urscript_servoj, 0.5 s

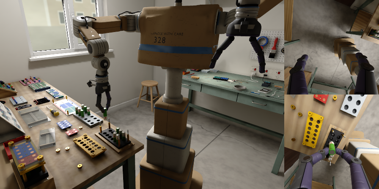R joints 88 31 -113 99 -67 -5 -24, 372 -247 974, 0 0 -100, -100 -1 0, 12, tips 0 -13 146, 0 15 146. L joints 134 39 -116 108 -84 32 -117, 362 304 1242, 0 0 -100, 0 -100 0, 126, tips 0 75 146, 0 -74 147. Torso joints 668. Base. Camera 1022 276 1371, -84 -40 -36, -43 90 0
servoj([1.5376, 0.5415, -1.9694, 1.7199, -1.1632, -0.0899, -0.4176]) # right
rq_move(231) # right
set_thumb([0.000, -0.013, 0.146]) # right
set_index([0.000, 0.015, 0.146]) # right
servoj([2.3466, 0.6872, -2.0292, 1.8897, -1.4606, 0.5670, -2.0439]) # left
rq_move(0) # left
set_thumb([0.000, 0.075, 0.146]) # left
set_index([0.000, -0.074, 0.147]) # left
set_torso([0.668])
set_base([0.000, 0.000, 0.0000])

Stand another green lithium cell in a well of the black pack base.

servoj([1.4926, 0.3433, -1.9918, 1.5220, -1.1199, -0.0517, -0.6445]) # right
rq_move(254) # right
set_thumb([0.000, 0.003, 0.138]) # right
set_index([0.000, -0.008, 0.135]) # right
servoj([2.3433, 0.6907, -2.0288, 1.8954, -1.4569, 0.5628, -2.0396]) # left
set_torso([0.670])
set_base([0.000, 0.000, 0.0002])
